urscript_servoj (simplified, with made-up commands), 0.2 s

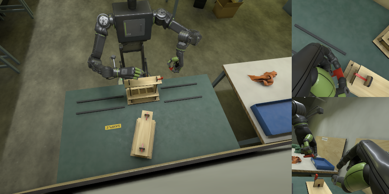R joints 44 26 -24 96 106 -54 -24, 509 -21 316, -1 84 -54, 44 49 75, 6, tips 15 32 125, 16 62 125, 6 44 74, -10 40 66, -22 39 59. L joints 69 50 -42 112 74 -98 113, 497 183 296, 9 -71 -70, -64 -58 51, 10, tips 18 -29 107, 18 -64 108, 6 -43 67, -10 -42 60, -21 -40 54. Torso joints 440. Base. Camera 1043 -130 1050, -43 12 -89, 20 98 4
right: servoj([0.7686, 0.4582, -0.4202, 1.6771, 1.8460, -0.9393, -0.4266])
right: rq_move(239)
right: set_thumb([0.015, 0.032, 0.125])
right: set_index([0.016, 0.062, 0.125])
right: set_middle([0.006, 0.044, 0.074])
right: set_ring([-0.010, 0.040, 0.066])
right: set_little([-0.022, 0.039, 0.059])
left: servoj([1.2053, 0.8712, -0.7281, 1.9484, 1.2851, -1.7018, 1.9655])
left: rq_move(229)
left: set_thumb([0.018, -0.029, 0.107])
left: set_index([0.018, -0.064, 0.108])
left: set_middle([0.006, -0.043, 0.067])
left: set_ring([-0.010, -0.042, 0.060])
left: set_little([-0.021, -0.040, 0.054])
set_torso([0.440])
set_base([0.000, 0.000, 0.0000])

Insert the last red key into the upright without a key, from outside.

right: servoj([0.7652, 0.4511, -0.4293, 1.6796, 1.8326, -0.9284, -0.4272])
right: set_index([0.015, 0.062, 0.125])
right: set_little([-0.021, 0.039, 0.060])
left: servoj([1.2356, 0.7475, -0.7745, 1.8877, 1.3034, -1.6775, 1.8802])
left: rq_move(235)
left: set_thumb([0.018, -0.030, 0.106])
left: set_index([0.018, -0.060, 0.107])
left: set_middle([0.006, -0.043, 0.068])
set_base([0.000, 0.000, 0.0002])
